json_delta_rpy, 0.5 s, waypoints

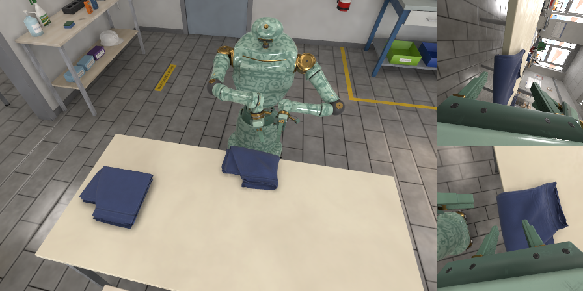R 622 62 136, 18 30 -94, 98 1 19, 50. L 530 147 51, 94 -9 -33, 33 -5 94, 92. Base. Camera 1558 68 1106, -64 -17 -75, -22 97 -3

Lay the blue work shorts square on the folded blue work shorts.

{"right": {"position": {"x": 0.4, "y": 0.1, "z": -0.2}, "rotation": {"roll": 0.0, "pitch": 0.7, "yaw": -0.1}}, "left": {"position": {"x": -12.5, "y": -16.0, "z": -41.7}, "rotation": {"roll": -1.2, "pitch": -13.1, "yaw": -1.0}, "grip": 0.86}}
